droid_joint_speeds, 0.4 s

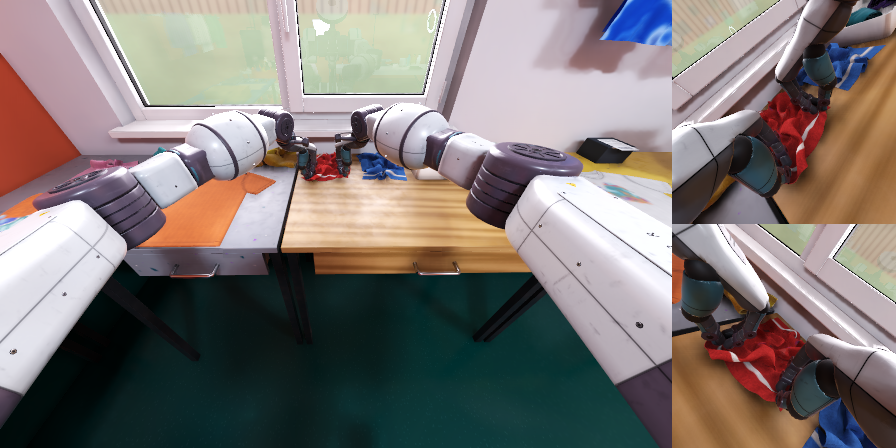R joints 121 13 -87 44 79 -50 11, 1071 -32 780, 0 1 -100, 93 37 0, 0, tips 23 51 152, 30 69 155, 6 66 153. L joints 116 23 -76 54 72 -56 6, 1044 113 779, 0 1 -100, -91 42 1, 0, tips 23 -54 150, 30 -70 153, 6 -68 152. Torso joints 266. Base. Head 0 42. Camera 264 0 1221, 74 0 -67, 0 -100 0

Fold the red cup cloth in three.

[0.01, 0.00, 0.01, 0.00, 0.00, -0.01, 0.00, 1.00, 0.000, 0.000, 0.000, 0.000, 0.000, 0.000, 0.000, 0.000, 0.000, 0.01, 0.00, 0.00, 0.00, 0.00, -0.01, 0.00, 1.00, 0.002, -0.003, 0.000, -0.002, 0.003, 0.000, 0.000, 0.000, 0.000, 0.000, 0.000, 0.000, 0.000, 0.00, 0.00]
